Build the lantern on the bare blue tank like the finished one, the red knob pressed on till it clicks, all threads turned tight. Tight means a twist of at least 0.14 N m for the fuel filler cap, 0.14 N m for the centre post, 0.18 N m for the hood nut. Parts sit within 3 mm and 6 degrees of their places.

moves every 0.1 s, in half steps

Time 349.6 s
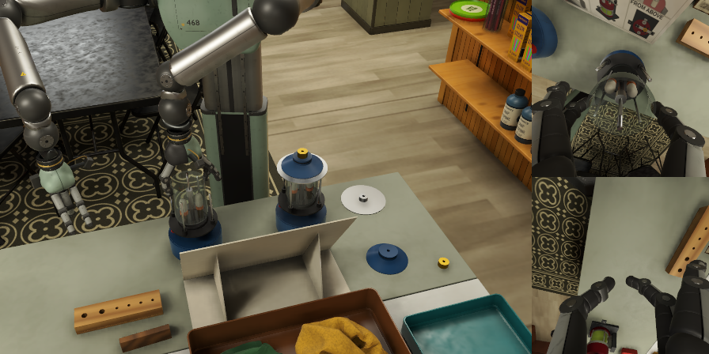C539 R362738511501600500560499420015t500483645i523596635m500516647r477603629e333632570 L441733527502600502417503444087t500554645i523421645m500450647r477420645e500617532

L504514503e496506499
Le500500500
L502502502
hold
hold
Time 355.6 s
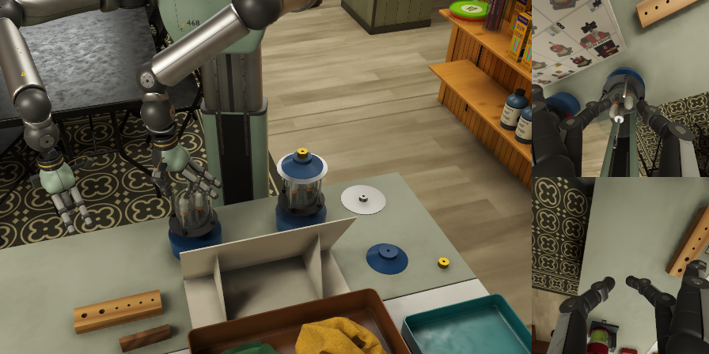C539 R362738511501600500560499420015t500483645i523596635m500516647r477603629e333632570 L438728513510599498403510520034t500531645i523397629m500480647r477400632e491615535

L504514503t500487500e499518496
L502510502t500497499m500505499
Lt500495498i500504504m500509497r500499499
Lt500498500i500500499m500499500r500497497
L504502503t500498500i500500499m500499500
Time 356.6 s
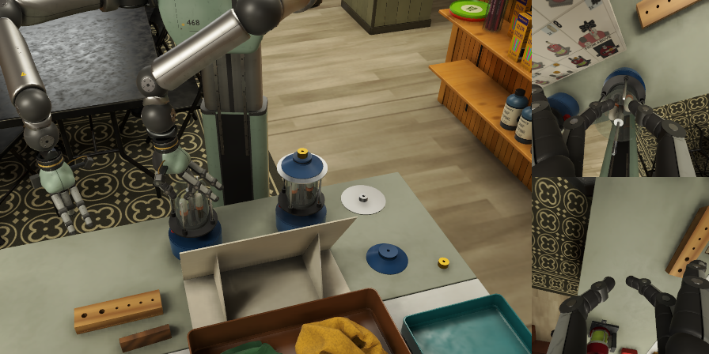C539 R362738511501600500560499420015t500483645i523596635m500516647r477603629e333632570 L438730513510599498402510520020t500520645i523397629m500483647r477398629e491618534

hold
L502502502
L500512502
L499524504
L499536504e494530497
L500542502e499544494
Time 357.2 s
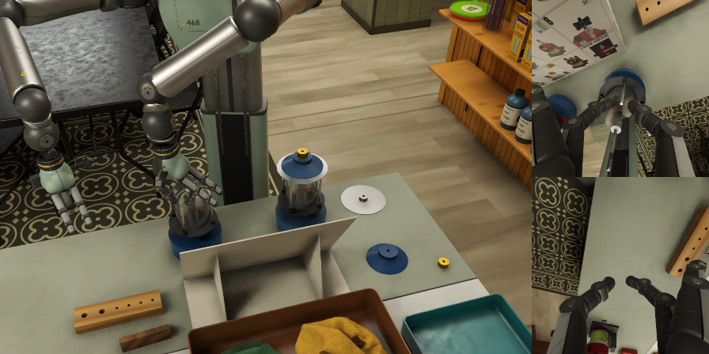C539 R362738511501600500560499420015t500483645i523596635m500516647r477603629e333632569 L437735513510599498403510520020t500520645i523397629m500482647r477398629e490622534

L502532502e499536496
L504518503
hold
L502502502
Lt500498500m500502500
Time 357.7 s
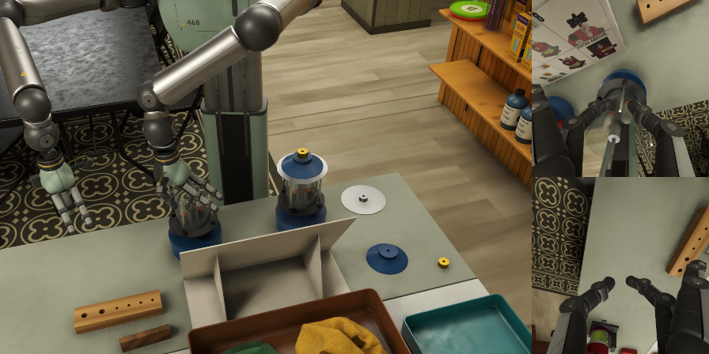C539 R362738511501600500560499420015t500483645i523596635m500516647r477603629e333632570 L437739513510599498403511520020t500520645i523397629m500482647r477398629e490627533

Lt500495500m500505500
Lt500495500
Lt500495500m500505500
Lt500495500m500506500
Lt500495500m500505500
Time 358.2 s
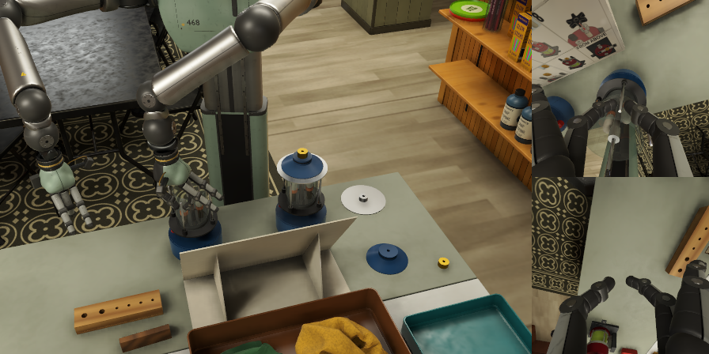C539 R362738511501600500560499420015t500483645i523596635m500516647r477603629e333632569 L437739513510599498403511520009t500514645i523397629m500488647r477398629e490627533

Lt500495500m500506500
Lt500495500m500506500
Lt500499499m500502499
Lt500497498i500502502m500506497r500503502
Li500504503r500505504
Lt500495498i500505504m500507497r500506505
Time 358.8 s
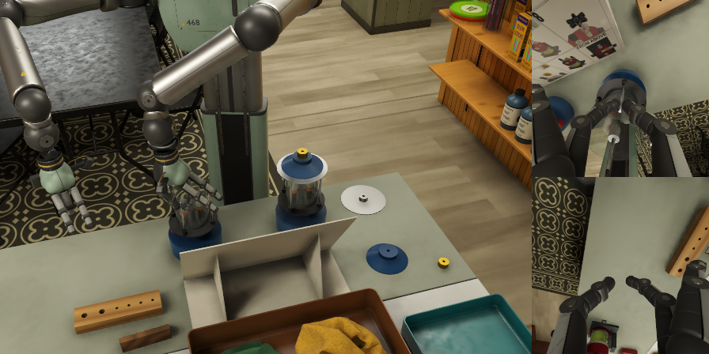C539 R362738511501600500560499420015t500483645i523596635m500516647r477603629e333632569 L437739513510599498403511520002t500511645i523399631m500492647r477400631e490627533

Li500504503r500505504
Lt500495499i500506504r500506504
Li500506505r500506504
hold
hold
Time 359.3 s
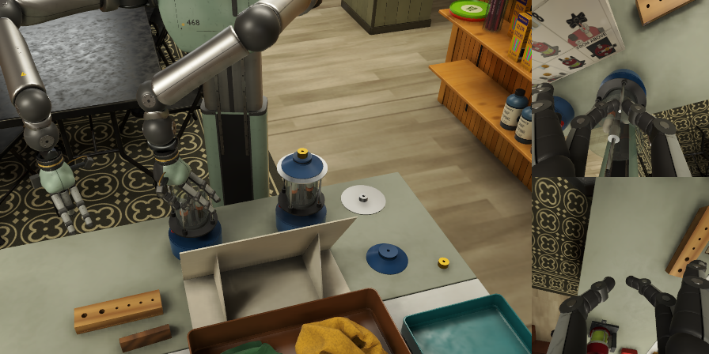C539 R362738511501600500560499420015t500483645i523596635m500516647r477603629e333632569 L437739513510599498403511520002t500511645i523406636m500492647r477408637e490627533

L504500499i500501500
L503500496i500498498
L503500494
L503502496i500501501
hold
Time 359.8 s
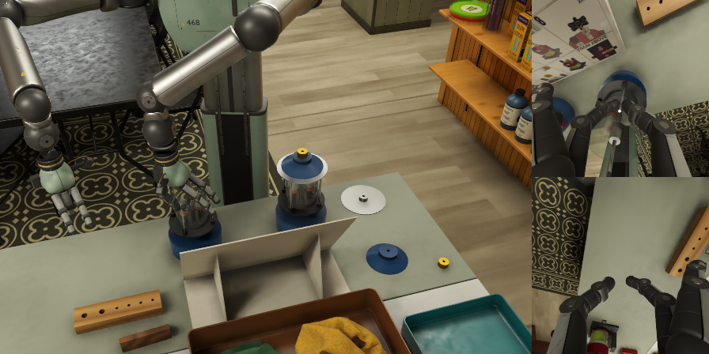C539 R362738511501600500560499420015t500483645i523596635m500516647r477603629e333632569 L438739512510599498403511520002t500511645i523406636m500492647r477409638e490627533

hold
Li500501500
hold
hold
Lt500498499i500499500m500503499
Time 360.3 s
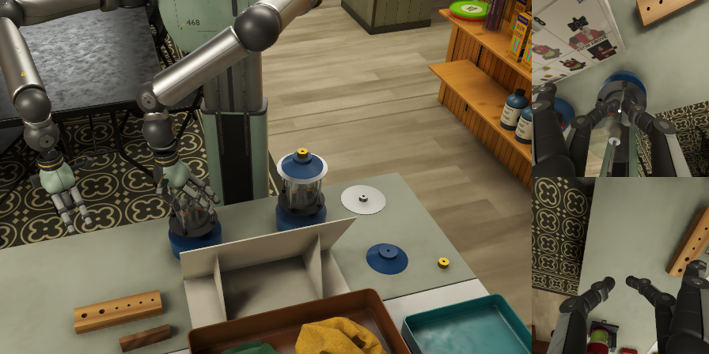C539 R362738511501600500560499420015t500483645i523596635m500516647r477603629e333632569 L437739512510599498403511520002t500511645i523409637m500492647r477409638e490627533

Lt500499500i500500501m500501500
Lt500501500i500501501m500499500
hold
Lt500502500m500499500
Lt500502500i500499499
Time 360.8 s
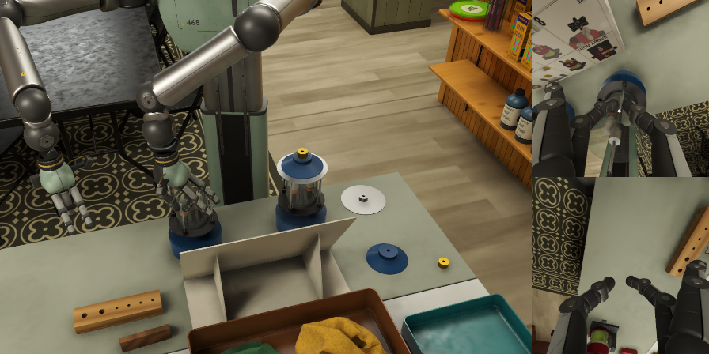C539 R362738511501600500560499420015t500483645i523596635m500516647r477603629e333632569 L437739512510599498403511520005t500512645i523413641m500490647r477409638e490627533

Lt500506500i500496497m500495500r500499500
Li500492495m500494499r500494496
Li500487490m500495499r500492494
Lt500502499i500486489r500492494
Lm500499500r500494495
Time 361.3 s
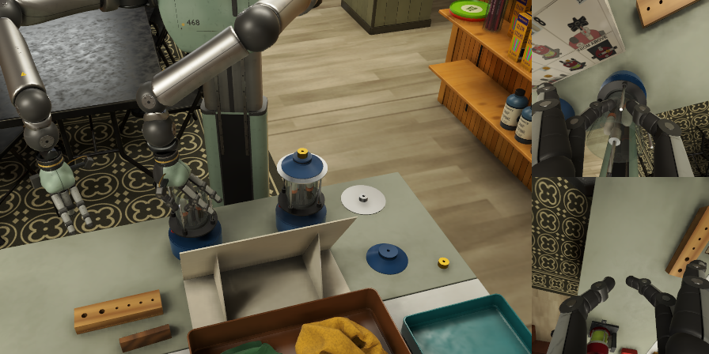C539 R362738511501600500560499420015t500483645i523596635m500516647r477603629e333632569 L437739512510599498403511520015t500517645i523405636m500484646r477400632e490627533

Li500493494r500496497
Li500494495
Lr500497498
Lr500498498
Li500497497
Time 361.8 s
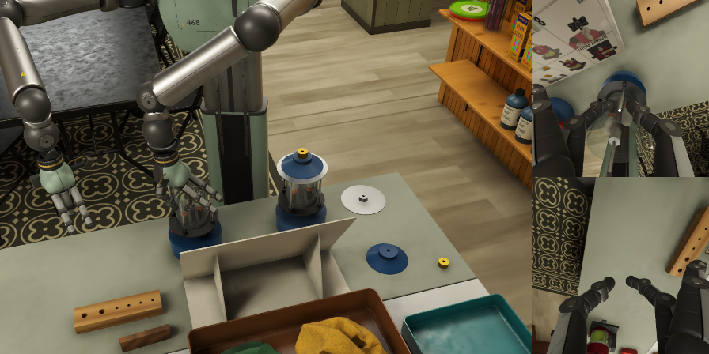C539 R362738511501600500560499420015t500483645i523596635m500516647r477603629e333632569 L437739512510599498403511520016t500517645i523399631m500484646r477398630e490627533

hold
hold
Li500497497
hold
hold
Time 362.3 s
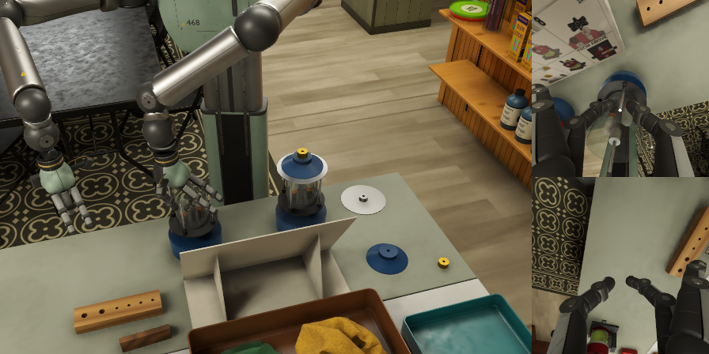C539 R362738511501600500560499420015t500483645i523596635m500516647r477603629e333632569 L437739512510599498403511520016t500517645i523400631m500484646r477397629e490627533

hold
hold
hold
hold
hold
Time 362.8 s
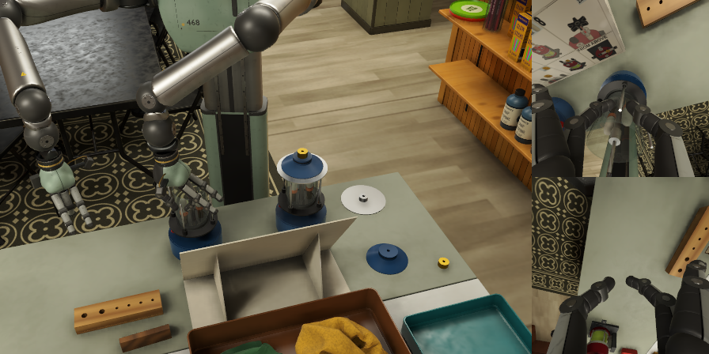C539 R362738511501600500560499420015t500483645i523596635m500516647r477603629e333632569 L437739512510599498403511520016t500517645i523400631m500484646r477397629e490627533

hold
L502486502
L504470503
L506450503
L510436502t500502500m500498500
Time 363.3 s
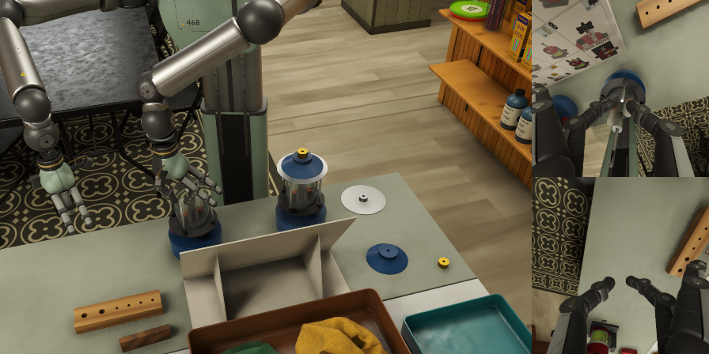C539 R362738511501600500560499420015t500483645i523596635m500516647r477603629e333632569 L438731512510599498402510520016t500517645i523400631m500484646r477397629e491623533

L529442499500496500500t500506500m500494500
L556458495500490500500t500509500m500491500
L589472493500482502500t500510500m500490500
L613484493502478502500
L625494498502476502500
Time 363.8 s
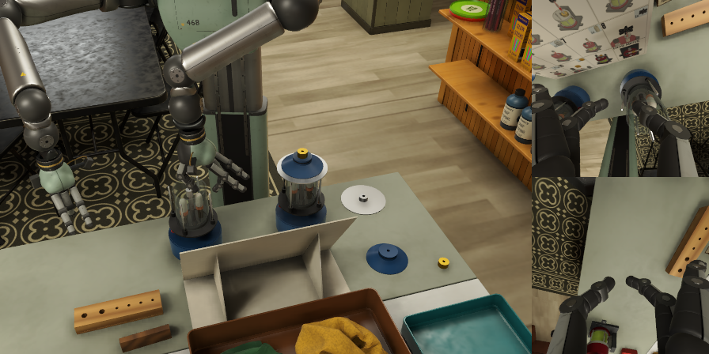C539 R362738511501600500560499420015t500483645i523596635m500516647r477603629e333632569 L458721510509600499401509506036t500527645i523400631m500474647r477397629e510615531

L626498502500474502500
L626502510500472500500e612488511
L625504516502472500500e610492519
L620506521500472502500e611496527
L623506528500472502500
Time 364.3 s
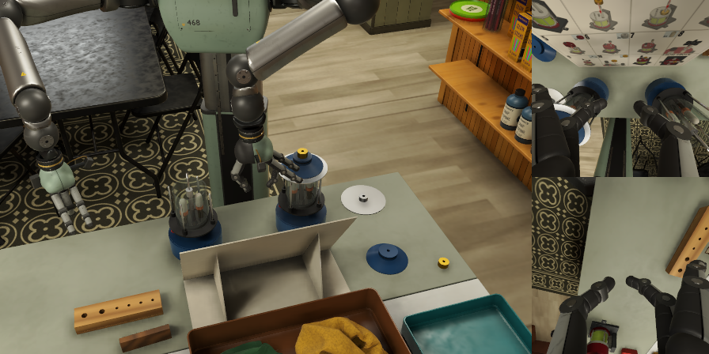C539 R361738511501600500560499420015t500483645i523596635m500516647r477603629e333632570 L491722514507600501402507480038t500529645i523399631m500473647r477397629e542613535

L621506536500472502500
L618506543500472500500
L617506549500472500500
L613506556500472502500e602508575
L606506563500470502500e598510584
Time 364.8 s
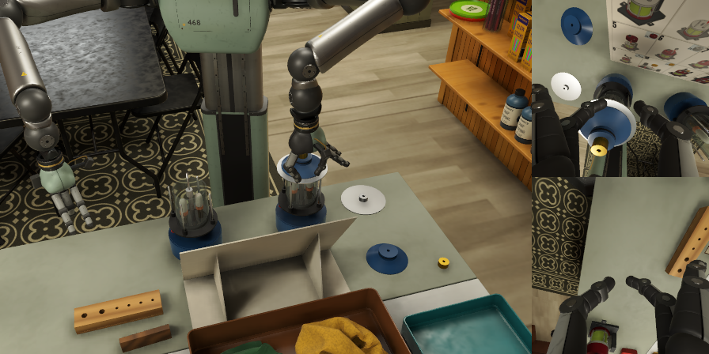C539 R362738511501600500560499420015t500483645i523596635m500516647r477603629e333632570 L523723526505600502411506455038t500529645i523399631m500473647r477397629e573615551

L602506571500470502500e594516595
L598510574500472500500e590528603
L588518574500474500500e580550605
L574540569500478500500e563566598
L563564565500480500500e546570586
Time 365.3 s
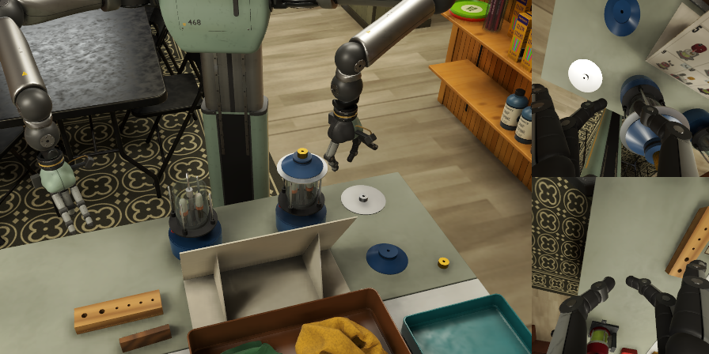C539 R362738511500600500560499420015t500483645i523596635m500516647r477603629e333632569 L546730546503600503424505435038t500529645i523399631m500473647r477397629e597627579

Re501496496 L552584559500482500500e532564577
L546598556498484502500e520548567
L546606558498484500500e513536560
L544606559498484500500
L541604563500484502500
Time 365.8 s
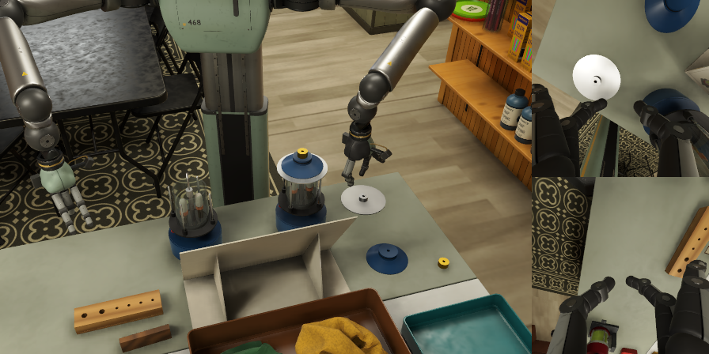C539 R362738511500600500560499420015t500483645i523596635m500516647r477603629e333632569 L559756562503600503435504424038t500529645i523399631m500473647r477397629e603640596

L539602561500486502500
L536596558498486502500
L527582550498488502500
L519562538498492500500e496516499
L510538524498496500500e499512504
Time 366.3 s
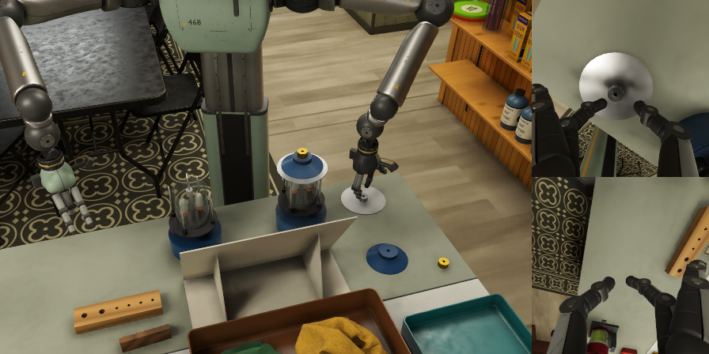C539 R362738511500600500560499420015t500483645i523596635m500516647r477603629e333632569 L568777574502600503443504418038t500529645i523399631m500473647r477397629e603644598

L505522515500496500500e501506506
L503512507
hold
hold
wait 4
L498502502
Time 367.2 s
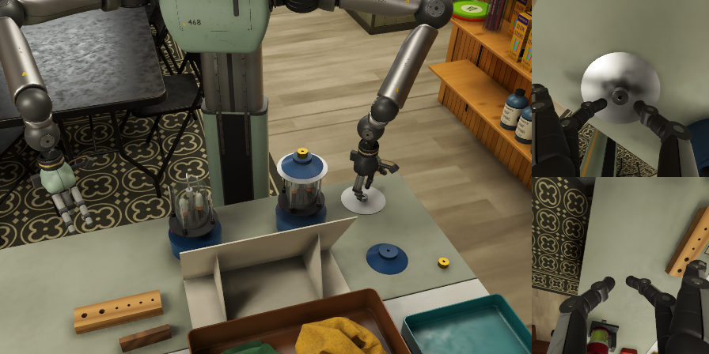C539 R362738511500600500560499420015t500483645i523596635m500516647r477603629e333632569 L568779576502600503444504417038t500529645i523399631m500473647r477397629e603646598

L496502501
L496502501
hold
hold
L503506505
L507512505
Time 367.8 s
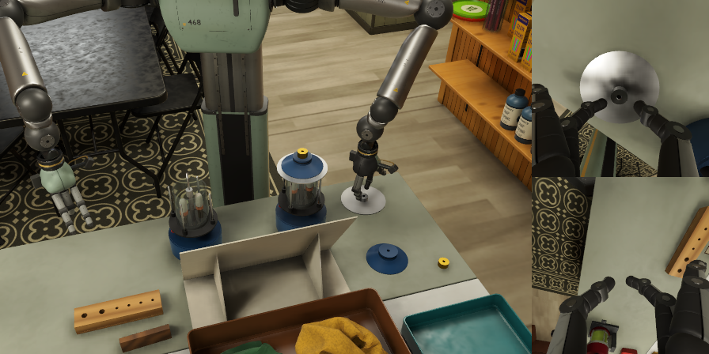C539 R362738511500600500560499420015t500483645i523596635m500516647r477603629e333632569 L568780576502600503444504417038t500529645i523399631m500473647r477397629e602646597

L506520503
L500524502
L498522502
L500514502
L500506502
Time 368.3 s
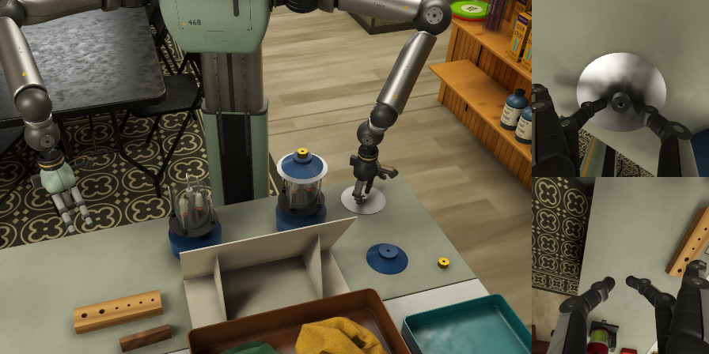C539 R362738511500600500560500420015t500483645i523596635m500516647r477603629e333632569 L569784576502600503444504417038t500529645i523399631m500473647r477397629e601648595

hold
hold
Lt500499500i500498498m500502500
Lt500495500m500505500
Lt500492500m500509500
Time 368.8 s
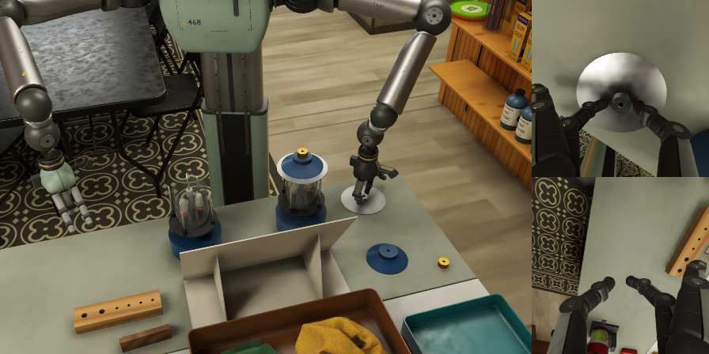C539 R362738511500600500560499420015t500483645i523596635m500516647r477603629e333632569 L569784576502600503444504417034t500527645i523400631m500475647r477397629e601649595

Lt500492500m500507500
Lt500497499i500498498m500505498r500501501
Lt500500501i500497497m500501500r500501500
Lt500498499i500498498m500505498r500501501
Lt500494498i500501500m500510497r500506505
Li500504503r500506505
Lt500494498i500506505
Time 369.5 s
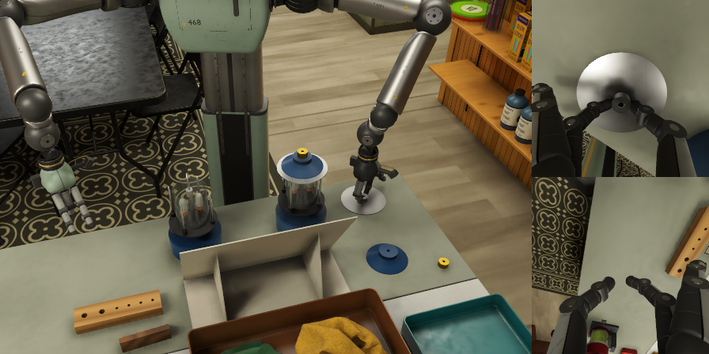C539 R362738511500600500560499420015t500483645i523596635m500516647r477603629e333632569 L569784576502600503444504417023t500522644i523404635m500481646r477402633e601649595

Li500505503m500508498r500506505
Li500503502r500507505
Lt500494498m500509497
L500498502t500493498i500506503r500507504
L500488502i500505503m500510497r500507504
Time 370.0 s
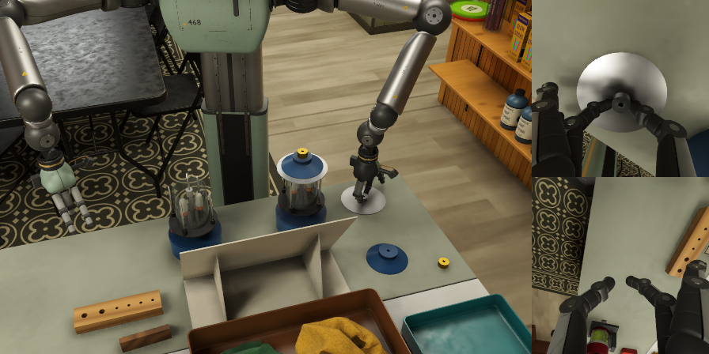C539 R362738511500600500560499420015t500483645i523596635m500516647r477603629e333632569 L569784576502600503444504417023t500522644i523411639m500481646r477411639e601648595

L500470500i500505503r500507504
L500444488500502500500i500505503r500507504
L501420472500504500500t500493498m500511497r500506503
L503404454500506500500t500492498m500512496
L500398437500508500500r500503501
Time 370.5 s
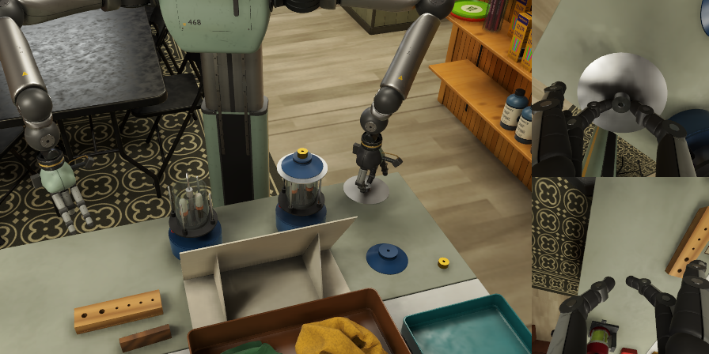C539 R362738511500600500560499420015t500483645i523596635m500516647r477603629e333632569 L569767570502600503442503419023t500522644i523418644m500482646r477420644e604641604

L498400428500508500500r500503501
L494400424500510500500
L488404424500514498500
L478404422500516498500
L467406428500518498500
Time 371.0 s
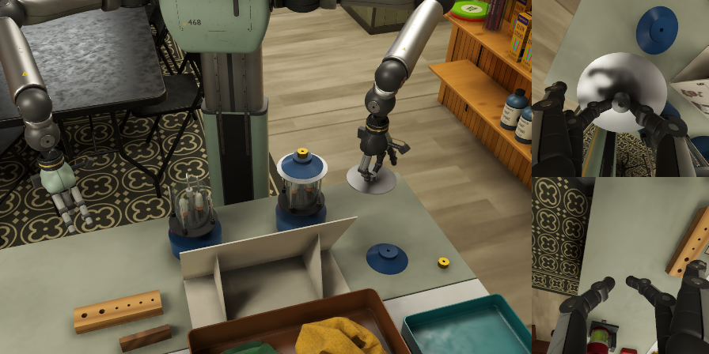C539 R362738511500600500560500420015t500483645i523596635m500516647r477603629e333632569 L566740549502600502434503425022t500522645i523418644m500482646r477422645e604638600

L457410437500518500500
L457432459500516500500
L463454479500514500500
L468464488500512498500
L468464488500510498500
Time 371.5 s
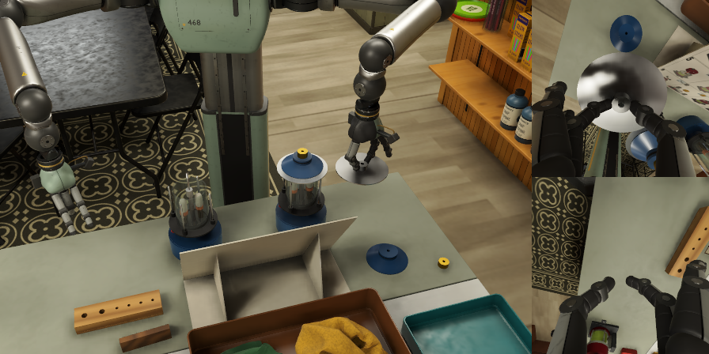C539 R362738511500600500560499420015t500483645i523596635m500516647r477603629e333632569 L556723538503600502424503435022t500522645i523418644m500482646r477423645e601636588

Re502498500 L460460488500514500500e482446456
L434448491500520500500e474438444
L407442494500526500500e459426427
L390452501500532500500e445416418
L383466506500534500500e431422413
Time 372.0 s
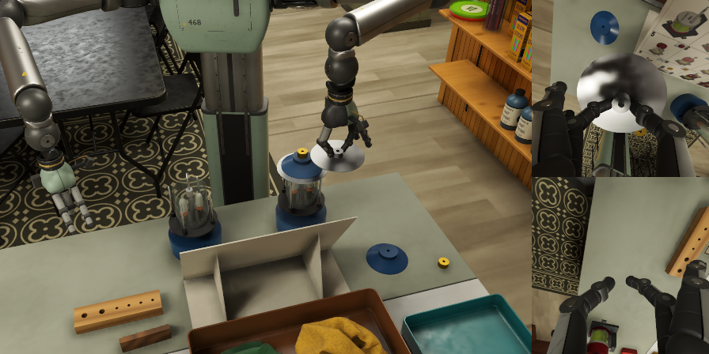C539 R362738511500600500560500420015t500483645i523596635m500516647r477603629e333632569 L536710535503600501412503452022t500522645i523418644m500482646r477423645e592619572

L378480507500534500500e418438409
L379488505502534500500
L380492501502534500500
L380496497500534502500
L381498491500534502500
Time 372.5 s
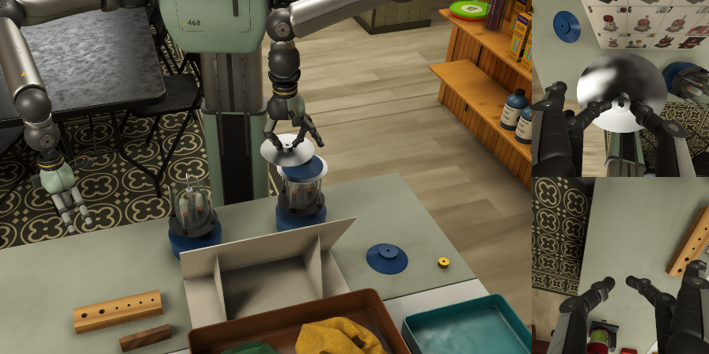C539 R362738511500600500560499420015t500483645i523596635m500516647r477603629e333632570 L507706535504600501402504479022t500522645i523418644m500482646r477423645e567608549

L380496487500536502500e385478441
L383498486500536502500e383478453
L381498483500536502500
L385498484500536500500
L385500484500536500500
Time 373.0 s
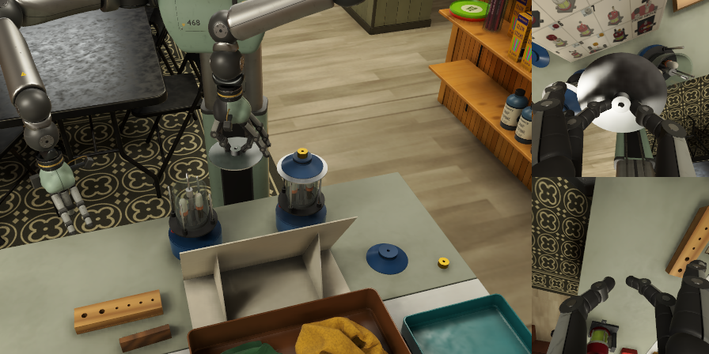C539 R362738511501600500560499420015t500483645i523596635m500516647r477603629e333632570 L471705530504600500401504516022t500522645i523418644m500482646r477423645e535604536

L386506488500534502500
L388514491500534502500
L405524494498528502500
L431532497498520502500
L466536497500512502500
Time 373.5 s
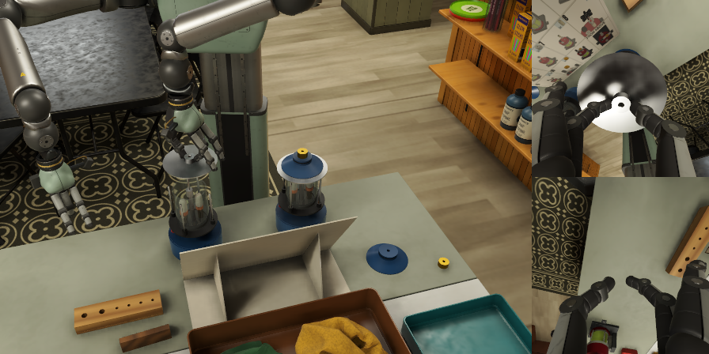C539 R361738511501600500560499420015t500483645i523596635m500516647r477603629e333632570 L443710527504600498410504543022t500522645i523418644m500482646r477423645e508608533

L490532500
L502522500
L504512501
L504504503
hold
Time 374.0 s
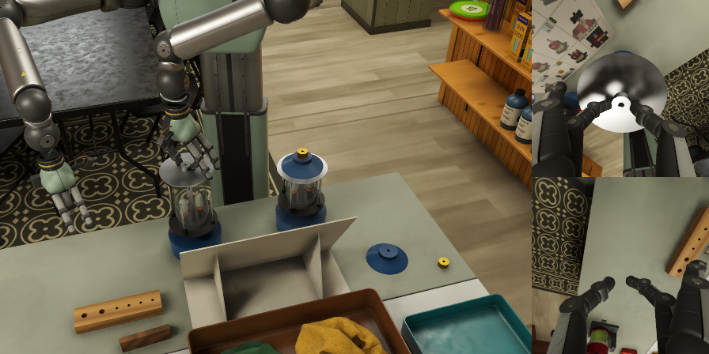C539 R362738511500600500560499420015t500483645i523596635m500516647r477603629e333632570 L442715527503600499410503544022t500522645i523418644m500482646r477423645e506611532

hold
hold
hold
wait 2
L506500503
hold
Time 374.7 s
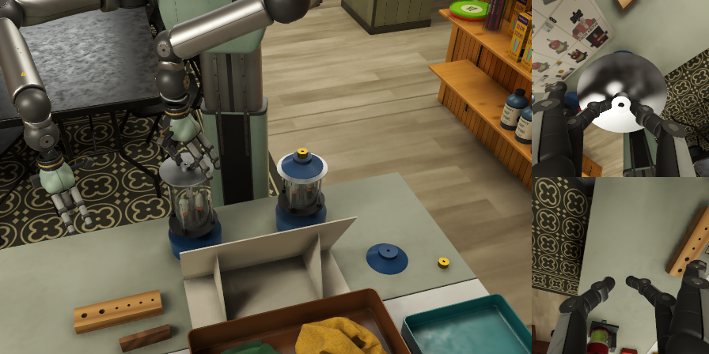C539 R362738511501600500560499420015t500483645i523596635m500516647r477603629e333632570 L442715527503600499410503544022t500522645i523418644m500482646r477423645e506611532

hold
hold
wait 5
L502502502498500500500
L502504502
L502508500
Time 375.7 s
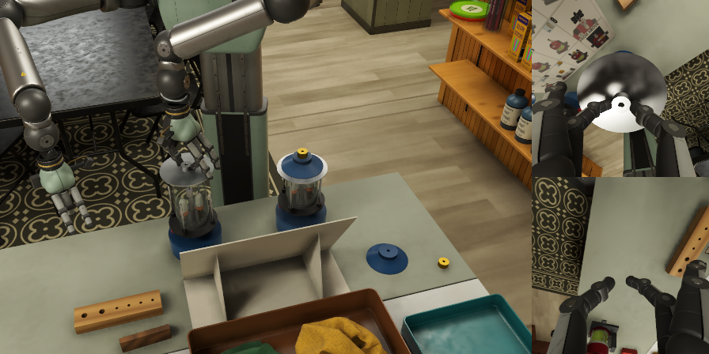C539 R362738511501600500560499420015t500483645i523596635m500516647r477603629e333632570 L442715527503600498410504544022t500522645i523418644m500482646r477423645e506611532

L500510500
L500510502
L502510502498502502500
L504510503
L504508503500500500500
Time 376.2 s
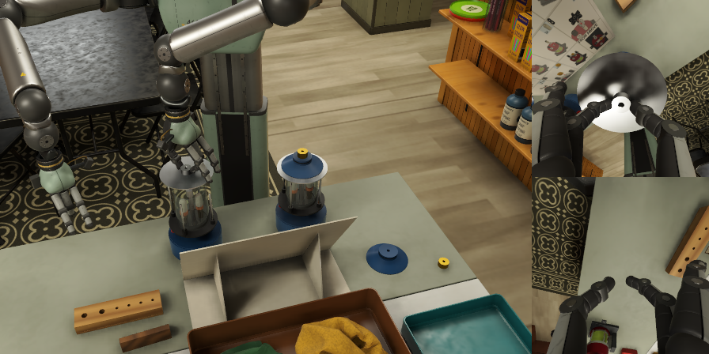C539 R362738511501600500560499420015t500483645i523596635m500516647r477603629e333632570 L442718527503600497411504545022t500522645i523418644m500482646r477423645e505612532

L502506502
hold
hold
hold
L504510503
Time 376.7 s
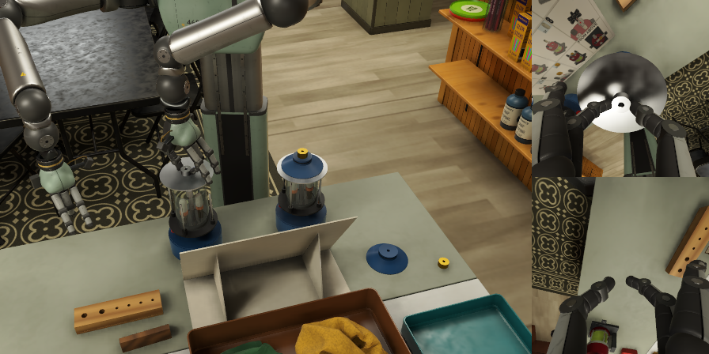C539 R362738511501600500560499420015t500483645i523596635m500516647r477603629e333632570 L442718527503600497411504545022t500522645i523418644m500482646r477423645e505613532

L504520503e492504500
L504536503
L502544500
L502544500
L502536500
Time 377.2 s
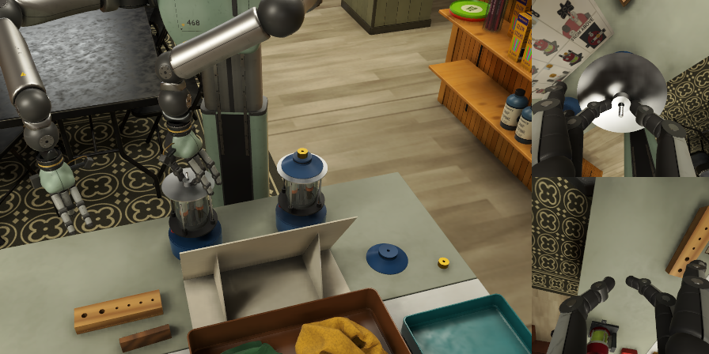C539 R362738511501600500560499420015t500483645i523596635m500516647r477603629e333632570 L442728526503600498411504545022t500522645i523418644m500482646r477423645e503618531

L502524502
L504514503
hold
hold
L502502502
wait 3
Lt500496499m500506499
Lt500499500m500501500
Lt500501500m500499500
Lt500501500
Lt500501500m500499500
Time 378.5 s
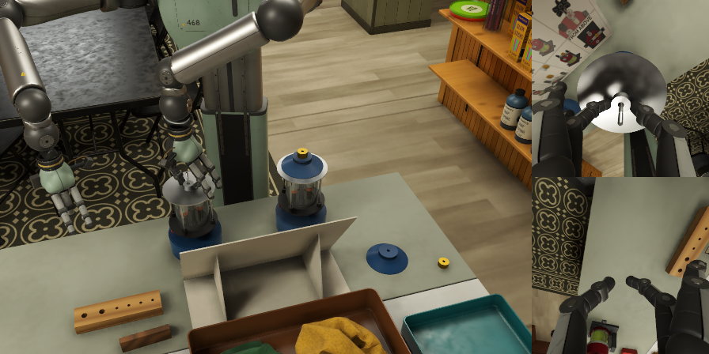C539 R362738511501600500560499420015t500483645i523596635m500516647r477603629e333632570 L442731527503600497411504545026t500523645i523418644m500479647r477423645e502620531

Lt500502500
Lt500506500i500499499m500495500r500498499
Lt500507500i500489493m500494500r500488494
Lt500508500i500484490r500483491
Lt500507500i500484489
Li500489491r500487491
Lr500491493
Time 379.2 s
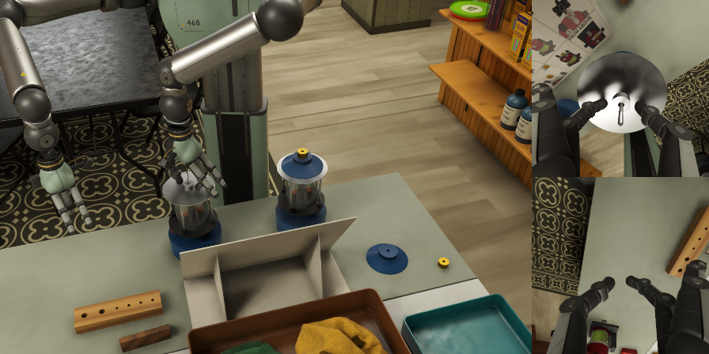C539 R362738511501600500560499420015t500483645i523596635m500516647r477603629e333632570 L442731527503600497411504545039t500530645i523403634m500474647r477407637e502620531

Li500495495r500493494
Li500494495r500495496
Lt500500501
Lt500499501r500497497
L502494502r500499499
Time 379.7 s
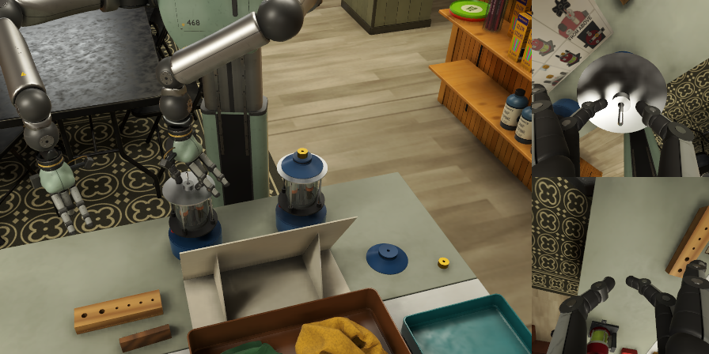C539 R362738511501600500560499420015t500483645i523596635m500516647r477603629e333632570 L442731527503600497411504545041t500532645i523399630m500473647r477398630e502620531

L504482503t500498500r500499499
L504460503t500503500m500495500
L504434503t500507500m500492500
L510428502500498500500t500510500m500489500
L524444501500494500500m500491500
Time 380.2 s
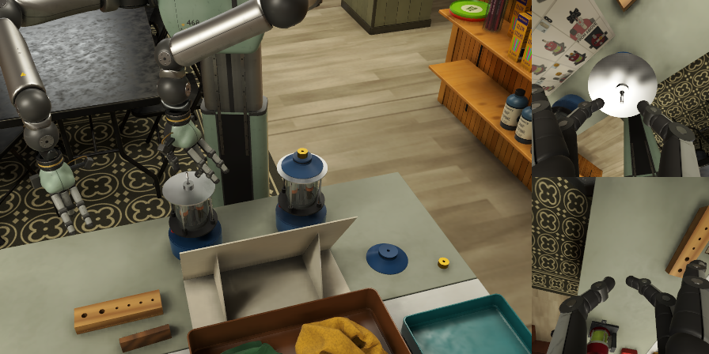C539 R362738511501600500560499420015t500483645i523596635m500516647r477603629e333632570 L442718527503600497410504544051t500536645i523398630m500467647r477397629e506612532

L549466499500486500500
L578482495500476500500
L602498489500470500500
L616512488502466500500e603498506
L620520491502464500500
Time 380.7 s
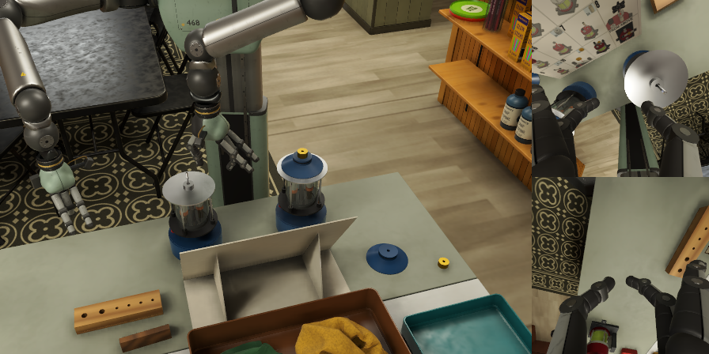C539 R362738511501600500560499420015t500483645i523596635m500516647r477603629e333632570 L464714524503600498403503523061t500540645i523398630m500462647r477397629e527609532

L618522490500464500500
L618526490500464500500
L616526490500466500500
L618528490500466500500
L618530490500464500500e594516543
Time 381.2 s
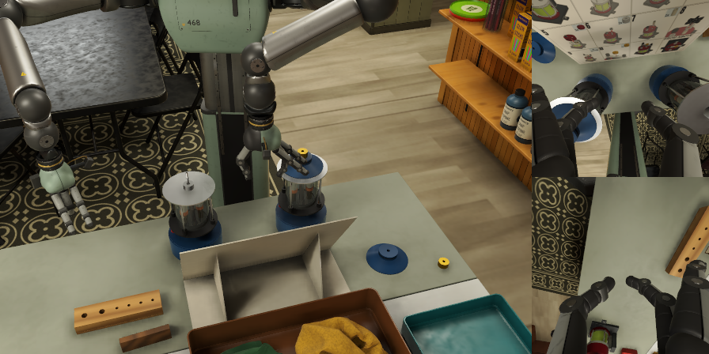C539 R362738511501600500560499420015t500483645i523596635m500516647r477603629e333632570 L495720521503600499401503490062t500541645i523398630m500461647r477397629e555614539

L618532490500464500500e587516547
L616532488500464500500e582520550
L614534487500464500500e574524551
L614538487498466500500e573540555
L614540489498466500500e568542558
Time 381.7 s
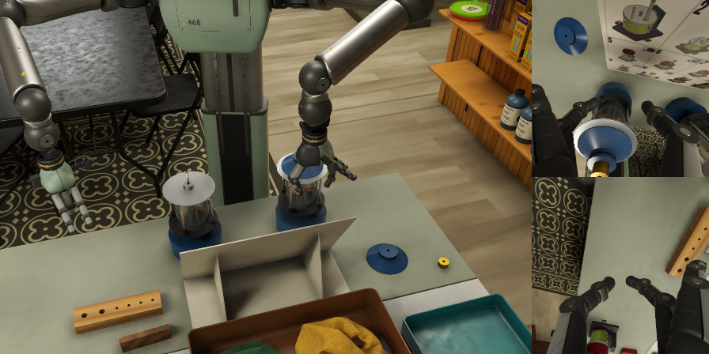C539 R362738511501600500560499420015t500483645i523596635m500516647r477603629e333632570 L527729518503600501409503458062t500541645i523398630m500461647r477397629e578622553

L612540489500466500500e555542553
L608542488500466500500e545542550
L600546491500470500500e537530542
L587556492498474500500e519528526
L573572492498476500500e510538512
